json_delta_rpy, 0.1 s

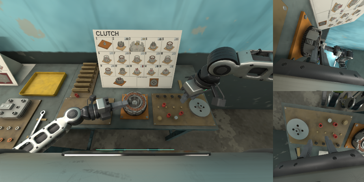R 322 -230 101, 0 0 -100, -33 94 0, 42. L 314 54 65, 36 -91 -22, 8 -20 98, 8. Base. Head 0 57. Camera 109 0 494, 54 0 -84, 0 -100 0

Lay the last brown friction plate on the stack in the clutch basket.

{"left": {"position": {"x": 0.2, "y": 1.2, "z": 0.5}, "grip": 0.08}}
